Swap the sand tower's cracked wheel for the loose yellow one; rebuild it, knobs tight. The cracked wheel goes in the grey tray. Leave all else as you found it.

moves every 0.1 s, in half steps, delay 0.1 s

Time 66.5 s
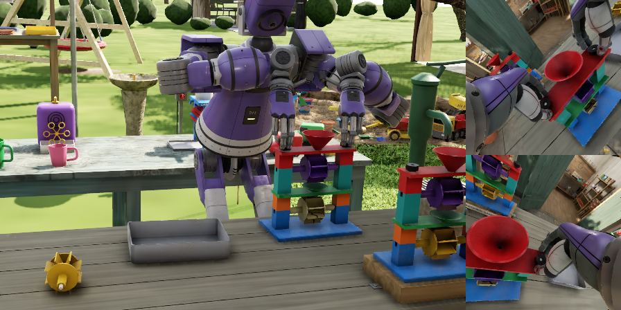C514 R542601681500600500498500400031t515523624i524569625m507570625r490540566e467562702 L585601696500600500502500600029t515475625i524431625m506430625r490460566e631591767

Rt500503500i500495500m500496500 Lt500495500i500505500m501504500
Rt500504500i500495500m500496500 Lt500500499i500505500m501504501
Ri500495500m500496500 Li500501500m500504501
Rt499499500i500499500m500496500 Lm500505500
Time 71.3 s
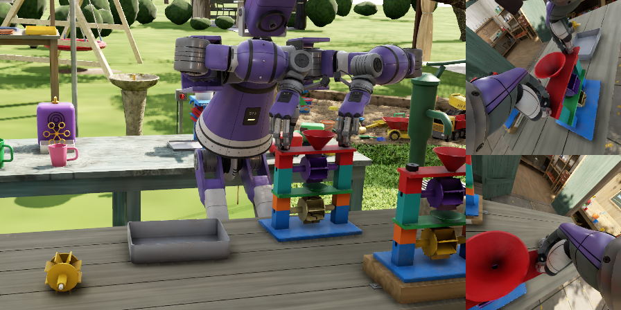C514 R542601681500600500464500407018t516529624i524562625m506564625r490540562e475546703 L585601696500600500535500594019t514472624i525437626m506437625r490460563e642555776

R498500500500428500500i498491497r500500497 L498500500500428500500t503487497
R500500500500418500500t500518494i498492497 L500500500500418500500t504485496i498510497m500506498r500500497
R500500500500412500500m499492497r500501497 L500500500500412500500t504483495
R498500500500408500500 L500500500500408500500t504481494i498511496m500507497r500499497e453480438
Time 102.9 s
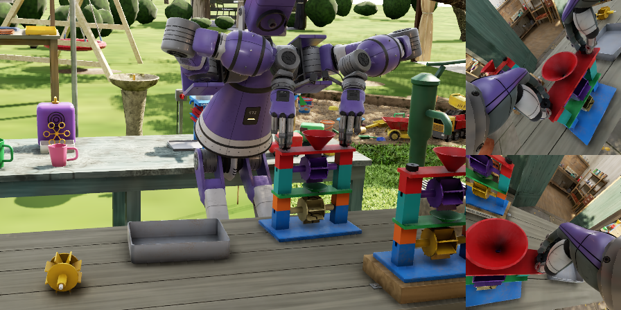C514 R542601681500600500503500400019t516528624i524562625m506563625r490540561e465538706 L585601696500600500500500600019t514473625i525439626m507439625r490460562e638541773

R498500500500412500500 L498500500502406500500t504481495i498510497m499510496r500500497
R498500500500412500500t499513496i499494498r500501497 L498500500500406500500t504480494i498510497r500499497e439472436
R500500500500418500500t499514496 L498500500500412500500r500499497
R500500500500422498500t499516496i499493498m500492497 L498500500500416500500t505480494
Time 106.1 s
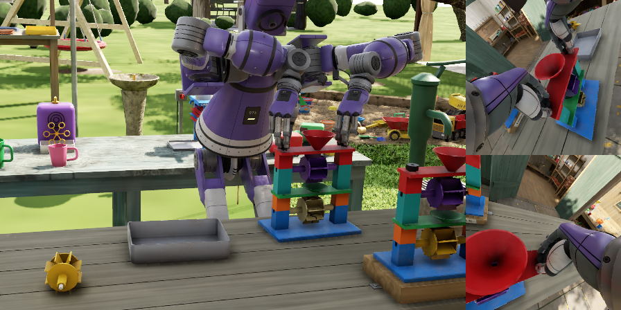C514 R542600681500600500460500408022t514527624i524563626m506565626r490540566e478536705 L584601696500600500544500590022t516474625i524436626m506437626r490460566e641545776

R500500500500482500500t503520494i498490497m500491496r500500497e487494504 L500500500500482500500t500485496i499509498m500504498r500500497e498486500
R500500500500466500500t503520494i498489496m500490496r500500497 L500500500500464500500r500500497
R500500500500450500500r500500497 L500500500500448500500m500505498r500500497
R500500500500436500500r500500497 L500500500500432500500i498509498r500500497
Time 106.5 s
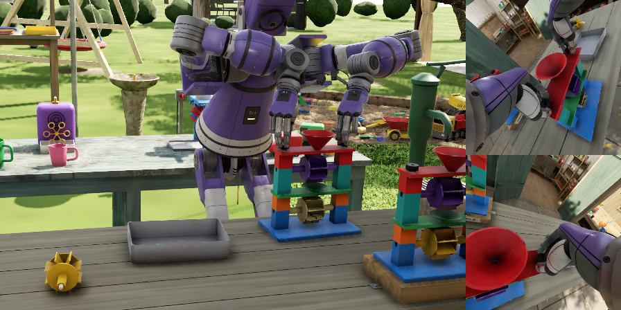C514 R542601681500600500475500403019t515529624i524563626m506564625r490540562e473536706 L584601696500600500529500596020t514472624i524437626m506437625r490460563e640542776

R500500500500426500500m499491497r500500497e430510509 L500500500500422500500t503486497r500500497e474474470
R500500500500420500500 L500500500500414500500t504485496i498509497m500506498r500500497
R500500500500414500500r500501498 L500500500500408500500t504487497m500505498r500499497
R498500500500414500500e431522515 L500502500500408500500t504485496m500506498r500499497e441474438
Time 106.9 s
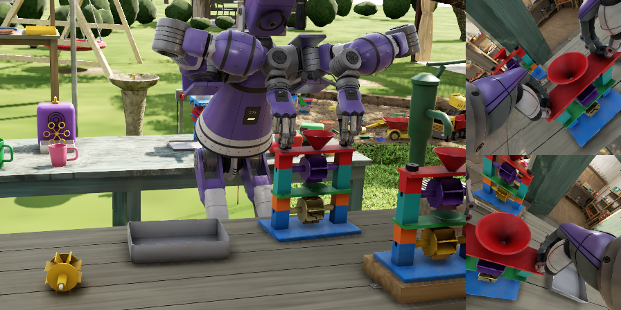C514 R542601681500600500528500404019t515528624i524562625m505563625r490540558e458539708 L584601696500600500472500596019t514472624i524437626m506437625r490460559e633537767

R498500498500416500500 L498500500500412500500t504483495i498510497m500507497
R500500498500418500500r500501499 L498500500500414500500t504481494i498511497m499508497r500499498
R500500498500428498500t501511497i499494498m500495498 L498502500502424500500t502489497i499506498m500504498r500499500e445490451
R500500498500438498500t500501500i500499500m500499500r500499500 L498500500502434500500t500499500i500501500m500501500r500500501
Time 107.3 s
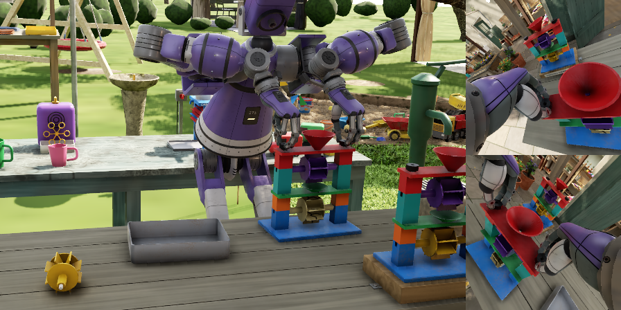C514 R542601681499600500576500436019t515528624i524562625m505563625r490542557e449544710 L584601696500600499422501563019t514472624i524437626m506438625r490458556e622534756

R500500500500452500500t500499500i500501500m500501500r500499501 L498500500502450500500t500501500i500499500m500499500
R500500500500468500500t499499500i500501500m500502500 L498502500500466500500t501502500i500499500m500499500
Rt499499500i500502500m500503500 Lt501502500i500498500m500498500
R500500500500500500500t499498500i500503500m500503500e500492502 L500500500500502500500t501503500i500497500m500498500
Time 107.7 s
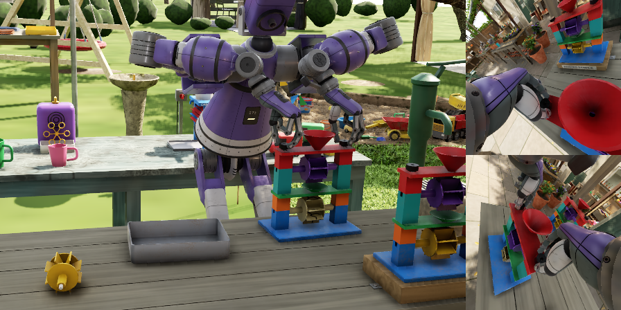C514 R542600681500600500592500461024t516526625i524564626m505564625r490541558e448547710 L584601696500600500406501535023t513474624i524436626m506435625r490458558e616534752

R500500500500518500500t499493500i500509500m500508500r500500503 L500500500502520500500t501507500i499491500m500492500r500501503
R500500500500534500500m500508500r500499505 L500500500500536500500t501506500i499491499m500492500r500501505
R500500502500550500500t500496500m501506500r500499506 L500500500500552502500i500494499r500501506
R500500502500562502500r500500505 L500500500500566502500t500501500r500500505e546500542
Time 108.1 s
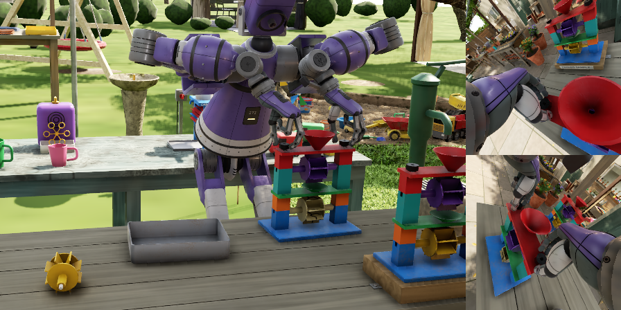C514 R542601681500600500585500447038t514520625i524573626m505573626r490540562e449544710 L584601696500600500414500551038t515480624i524427625m506427625r490459561e621534755

R502500500500574500500 L502500500500578500500r500500503
R502500500500582500500 L502500500500586500500r500500502
R502500500500586500500t500507500i500493500m500495500r500500501e561472487 L502500502500588500500t500494500i500504500m500505500e559520560
R502498498500588500500 L500500500500592500500
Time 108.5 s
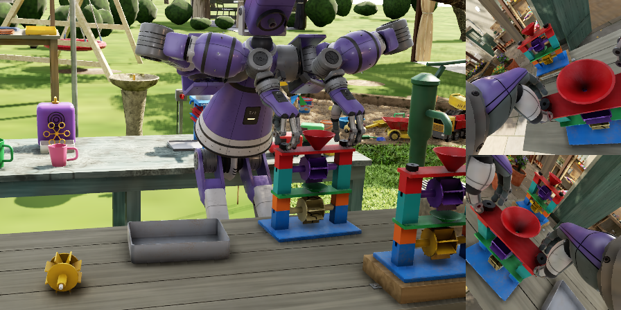C514 R542601681500600500546500411039t515519625i524573626m506574626r490540565e457539708 L584601696500600500454500589039t515480624i524426625m506426625r490460566e632537766

R500500500500586500500t500507500i500493500m500494500 L500498500500590502500i500504500m500505500
R500502500500582500500t500506500i500493500m500494500e578482490 L502500500500584502500t500496500i500504500m500505500e535524546
R500502500500572500500t500505500i500493500m500494500 L502500500500574502500t500496500i500504500m500505500
R500500500500562502500t500503500i500493500m500494500 L500500498500564500500t500496500i500504500m500505500
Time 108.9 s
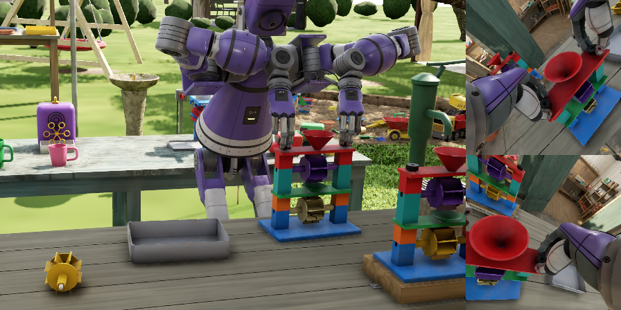C514 R542601681501600500489500401022t515528625i524564626m506566626r490540566e472535706 L584601696500600500514500599026t515474624i524432625m506434626r490460566e639541776

R500500500502548502500t501505499i499497499m500498499 L500500498500552500500t500501500i500504500m500505500
R500502502502532500500t502512496i498494497m500495497r500500498 L500500498500536500500i500504501m500501500
R500500502500514500500t503519494i498491497m499492496r500500497 L500500500500516502500i500504500
R500500502500498500500t503520493i498490496m499491496r500500497 L500500500500498500500i499506500
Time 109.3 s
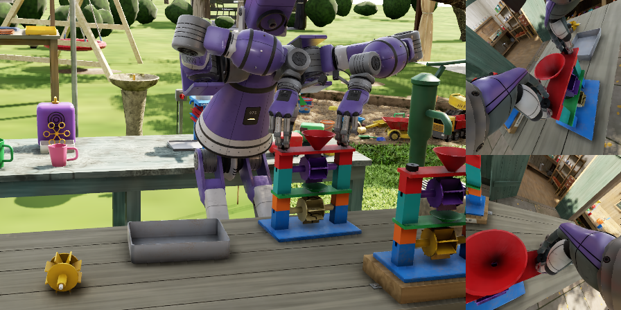C514 R542601681500600500460500408020t514529625i524562626m507565625r490540565e479535705 L584601696500600500545500590023t515475625i524436626m506437626r490460566e641544777

R500500500500482500500t503519494r500500497 L500500502500480500500t500493499i499503499m500504499e496488499
R500498500500466500500t503518494r500500497e471494504 L500500502500464500500t501486496i499506497m500508497r500500497
R500498500500450500500r500500497 L500500502500448500500t502479494i498509496m500510496
R500498500500436500500t501518494r500500497 L500500500500434500500t502487497i499507498m500507497r500500497
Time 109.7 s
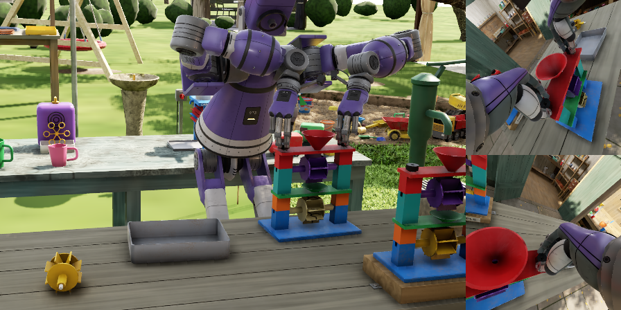C514 R542601681500600500475500403019t516530624i524562625m506565625r490540561e473535706 L584601696500600500529500596020t514473624i524437625m506438625r490460564e640541776

R498498500500426500500 L498500500500422500500t502487497m499507497r500500497e473474467
R498498500500418500500i498489497r500501497e423516512 L498500500500412500500
R500498500500416498500 L498500500500410500500t503484496i498508498m499508497r500500497
R500498500500414498500e430522517 L498500500500408500500t504482495i498509497m500509496r500499497e445476439
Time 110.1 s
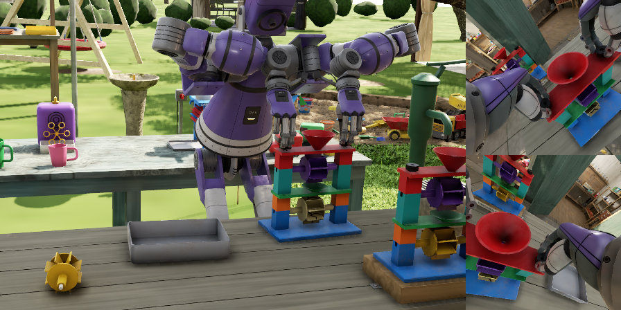C514 R542601681499600500528500404019t516530624i524563626m506565625r490541557e459538708 L584601696500600500473500596019t514473624i524438625m506438625r490460561e633536768

R500498500500416498500t500518495r500501499 L498500500500410500500
R500498500500418500500 L498500500502412498500r500499497e438482442
R500498498500428500500 L498500500502422500500
R500498498498440500500 L498500500502436500500
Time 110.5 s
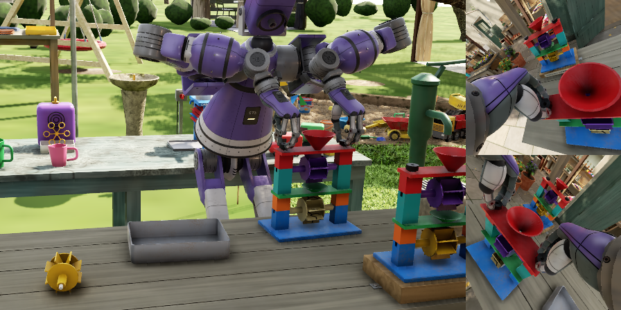C514 R542601681500600500577501436019t515529625i524562626m506564625r490542556e449543710 L584601696500600500422500562019t514473624i524438625m506438625r490458557e621533756

R500498500498452500500t500510497i499494498m500496498 L498500500500452500500t502490497i499505498m500505498
R500498500500466500500t500501500i500499500m500499500 L498500500500466498500t500499500i500501500m500501500r500500501
R500498500500480500500t500499500i500501500m500501500e500500500 L498500500502480500500t500501500i500499500m500499500
Rt500499500i500502500m500502500 L498500502502490500500t500501500i500498500m500498500
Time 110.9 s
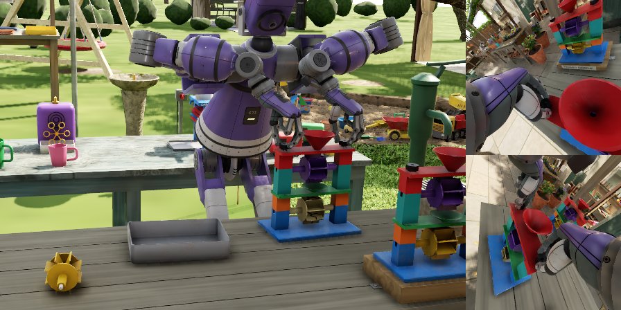C514 R542600681500600500592500461021t515528625i524563626m506565625r490542556e448546710 L584601696500600499406501535021t513474624i524437625m506438625r490458557e616534752

Rt500499500i500502500m500503500 Lt501502500i500498500
R500502500t500498500i500503500m500503500 Lt501502500i500497500m500498500
Rt500493499i500509500m500508500r500499503 Lt501507500i500491500m500490500r500501503
Ri500509499r500499505 Lt501505500m500489500r500501505
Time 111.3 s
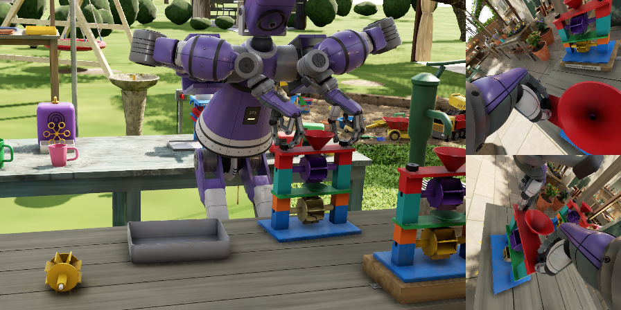C514 R542600681500600500593500463026t515525625i524566626m506568625r490542556e448545710 L584601696500600500405500533027t514476624i524434625m506435625r490458557e616534751

Rm500504500r500498506 Li500494500m500493500r500501506
Rr500499506 Lr500501505
R498502502i500501500m501500500r500500505
Rr500500503 Lm500501500r500500502
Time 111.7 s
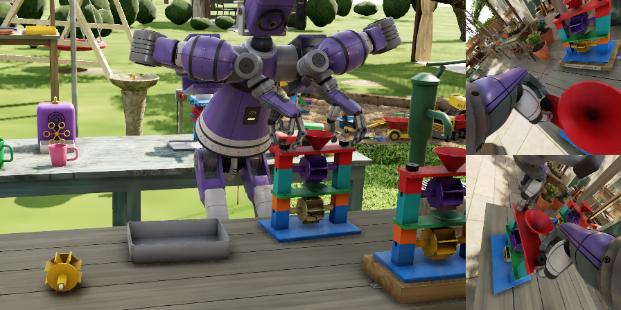C514 R542600681500600500593500463039t515520624i524574625m506574625r490540564e448545710 L584601696500600500406500533039t515480624i524427625m506425626r490460564e616534751

hold
hold
R500498500500506500500 L500500500500508500500
R500498498500514500500 L500498500500516500500e507492509
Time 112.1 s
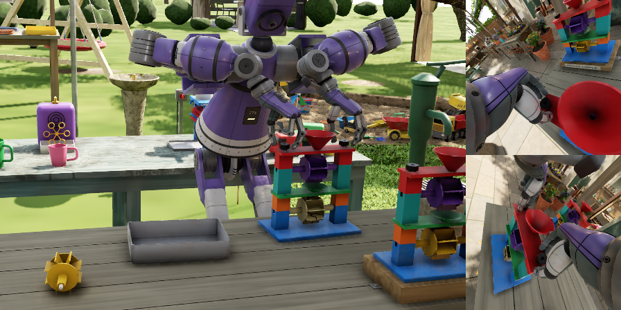C514 R542601681500600500592500462039t515520624i524574625m507574625r490540566e448545710 L584601696500600500406500534039t515481624i524426625m506426625r490460566e616534752

R500498500500526500500 L500498500500532500500
R500500500500538500500 L502498500500546500500
R502500500500550500500 L502500500500560500500
R502500500500560500500 L502500500500572500500e551504546
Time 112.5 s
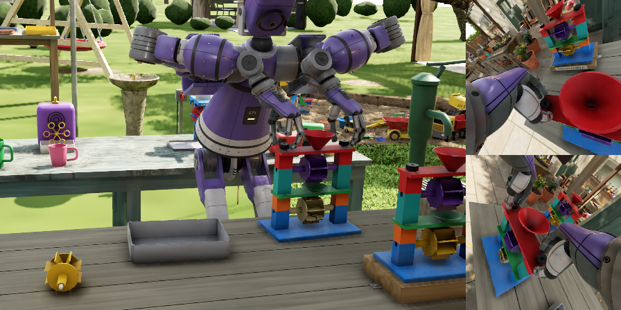C514 R542600681500600500580500440039t515520624i524574625m507574625r490540566e449542710 L584600696500600500421500561039t515481624i524426625m506426625r490460566e622534757

R500500500500568500500 L500500500500582502500
R500498500500574500500t500502500i500498500m500497500e542474490 L500500500500588502500t500497500i500503500m500503500e561516562
R502500500500576500500t500504500i500496500m500495500 L500500500500592502500t500495500i500505500m500505500
R502500500500576500500 L502500500500592500500t500495500i500505500m500505500
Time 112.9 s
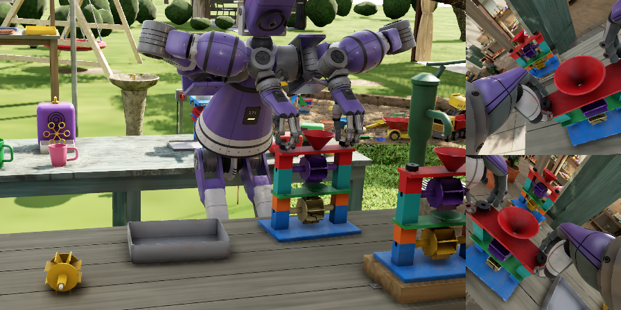C514 R542600681500600500541500409035t515521624i524572625m507571625r490540566e457538709 L584600696500600501471500596034t515478624i524429626m506429626r490460566e633537768

R502500500500572500500t500503500i500496500m500495500e562478490 L502500500500586500500t500496500i500506500m500505500e541524549
R500500500500566500500t500503500i500496500m500495500 L500500498500580502500t500496500i500506500m500505500
R500500500500556500500i500496500m500495500 L500500498498568502500t500496500i500506500m500505500
R500502500500546500500t500503500i500496500m500495500 L502500500498554502500t500496500i500506500m500506500
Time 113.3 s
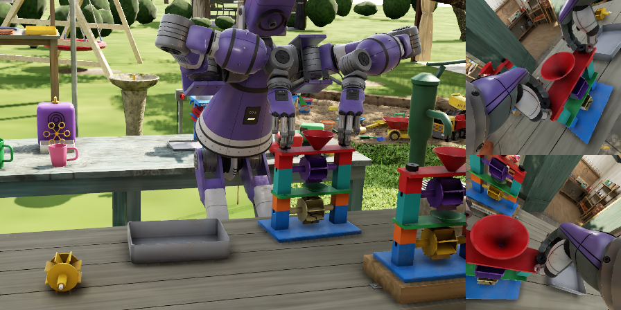C514 R542600681500600500495500400026t515525624i524567625m507566625r490540566e469535707 L584600696500600500527500596023t515474624i524436626m506435626r490460566e640542776

R500500500500532500500t500503501i500496501m500501500 L502500500500538500500t500501500i500501500m500506500
R500500502500520500500t500503500i500496500 L500500500500524500500t500495499i499503499m500502499e502502502
R500500502500504500500t500504500i500495500e504492503 L500502500500506500500t500488497i499507498m500504497r500500498
R500500500500490500500t500504499i499497499m500496499 L500500502500490500500t501481494i498510497m500507496r500500497
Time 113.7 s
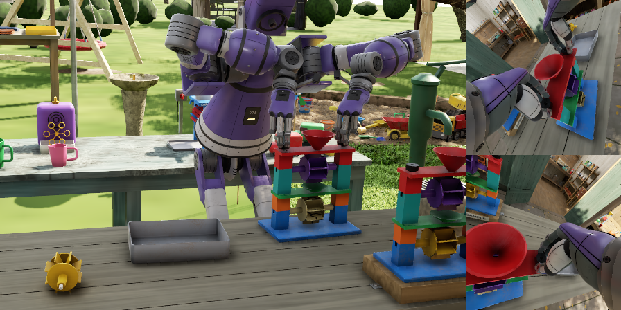C514 R542600681500600500479500402023t515527624i524564626m507567625r490540566e473534706 L584600696500600500544501590021t516473624i524437626m506438625r490460565e641543777

R500500500500474500500t501509498i499494498m499493498r500500498 L500500500500474500500t500486497i499507498m500505498r500500497
R500502500502462500500t501515496i498491497m499491497r500500497 L500500500500460500500t501488497r500500497
R500500502502450500500t501512497i499493498m500494498r500500497 L500500500500446500500t502488497r500500497
R500500502500440500500r500500497e444508509 L500500500502436500500r500500497
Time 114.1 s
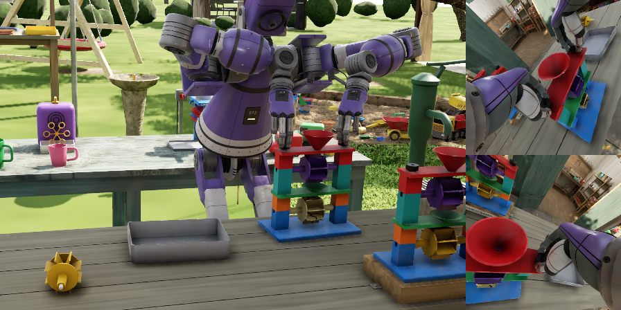C514 R542600681500600500504500400020t516529624i523564626m506564625r490540563e467535707 L584601696500600500520500598020t514472624i524437626m507437625r490460561e639541776

R500500502500430500500t500513496i499492497m500494498r500500497 L498500500502428500500
R500500500500424500500t500515496m499493498r500500497 L498500500500422500500t503486496i498508497m499506497r500499497e464472458
R500500500500422498500t500512497m499494498r500500497 L498500500500420500500t503484495i498509497m499507497
R500500500500424498500i499493498r500501497 L498500500500420500500t503482495i498509497r500499498
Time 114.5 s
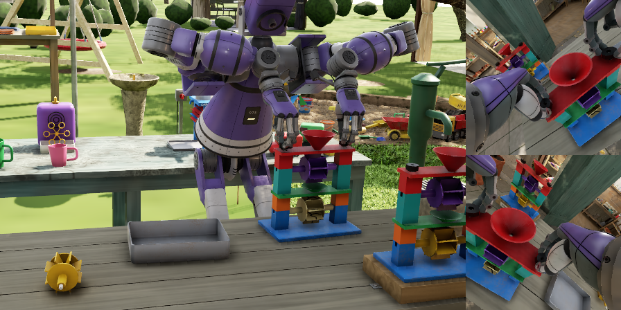C514 R542600681500600500553500415020t515529624i523563625m506564625r490540559e454539709 L584600696499600500467500594020t514472624i524438625m506438625r490459558e633536768

R500500500500430500500 L500500500500424500500m500507497r500499499e447476449
R500500500498434500500t500509498i499495499m500496499 L500500500500428498500t503486497i499507498m500505498
R500500500498444500500t500503500i500498500m500499500r500499501 L498500500500440498500t501495499i500502499m500502499
R500500498500452500500t500499500i500501500m500501500e492512501 L498500498502450500500t500501500i500499500m500499500r500501501
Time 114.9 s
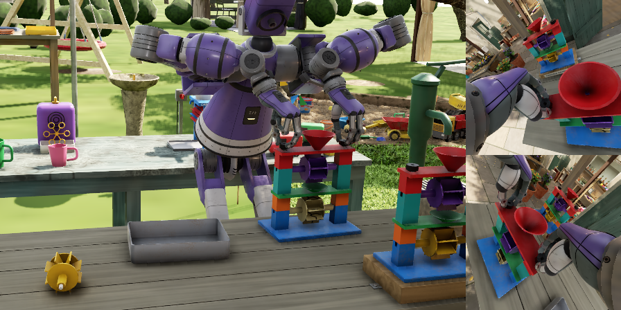C514 R542600681500600500585500447021t515528625i523564625m506564625r490541557e448543710 L584600696500600499426501567020t514473624i524437625m506437625r490458557e623532759

R500500498500466500500i500501500m500501500 L500500500502464502500t500501500i500499500m500499500
R500500500500478500500t500499500i500502500m500502500 L500500500502478500500t501502500i500498500m500499500
R500500500500496500500t500498500i500503500m500503500 L500500500500496500500t501502500i500497500m500498500
R500500500500510500500t500495500i500506500m500506500r500500501 L498500500500510500500t501505500i500493500m500493500r500500501
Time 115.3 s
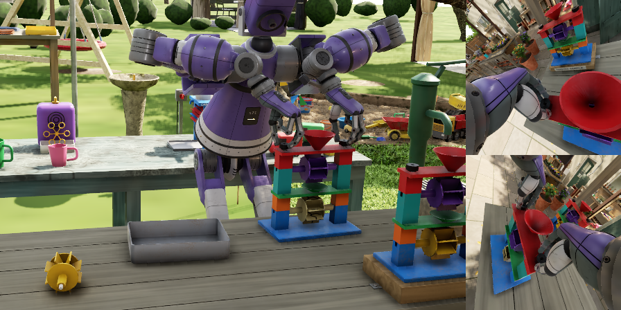C514 R542600681500600500593500462025t516525625i523566625m506566625r490540558e448545710 L584600696500600500416500554025t514475624i524435625m506435625r490459558e620533756

R500500500500526500500t500493500i500507500m500508500r500500504 L500500500500528500500t501506500i500491500m500491500r500501504
R500500502500538500500t500496500i500506500r500500505 L500500500500540500500t501504500r500501506e527500524
R500500500500550500500m501503500r500500505 L502500500500554500500r500500506
R500500500500560500500r500500504 L500500500500564500500r500500504
